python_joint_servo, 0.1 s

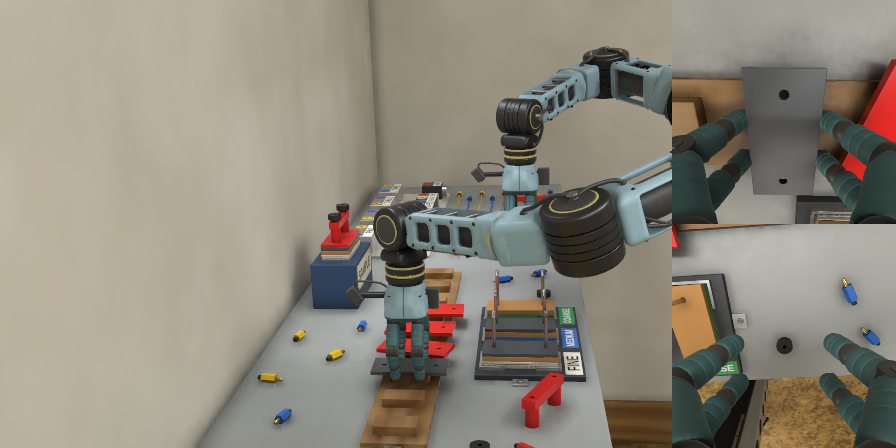R joints 108 65 -112 127 -88 81 -27, 385 -226 132, 0 0 -100, -4 -100 0, 61, tips 19 -38 131, 19 39 131, -19 38 131, -19 -39 131. L joints 69 33 -78 74 -107 86 -50, 553 192 33, 0 0 -100, 1 -100 0, 50, tips 19 33 130, 19 -33 131, -19 -33 131, -19 33 131. Torso joints 740. Base. Camera 366 1543 596, 20 -95 -24, -98 -19 -6
right.servo_j([1.888, 1.130, -1.962, 2.214, -1.531, 1.406, -0.474])
right.gripper.move(0.061)
right.move_thumb(0.019, -0.038, 0.131)
right.move_index(0.019, 0.039, 0.131)
right.move_middle(-0.019, 0.038, 0.131)
right.move_ring(-0.019, -0.039, 0.131)
left.servo_j([1.204, 0.583, -1.356, 1.299, -1.869, 1.497, -0.865])
left.gripper.move(0.050)
left.move_thumb(0.019, 0.033, 0.130)
left.move_index(0.019, -0.033, 0.131)
left.move_middle(-0.019, -0.033, 0.131)
left.move_ring(-0.019, 0.033, 0.131)
torso.move(0.740)
base.move(0.000, 0.000, 0.000)

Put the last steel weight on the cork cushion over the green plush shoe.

right.servo_j([1.889, 1.132, -1.963, 2.217, -1.532, 1.406, -0.473])
right.move_thumb(0.019, -0.039, 0.131)
right.move_index(0.019, 0.038, 0.131)
left.servo_j([1.264, 0.629, -1.323, 1.408, -1.828, 1.592, -0.814])
left.gripper.move(0.035)
left.move_thumb(0.019, 0.014, 0.126)
left.move_index(0.019, -0.003, 0.122)
left.move_middle(-0.019, -0.004, 0.122)
left.move_ring(-0.019, 0.004, 0.122)
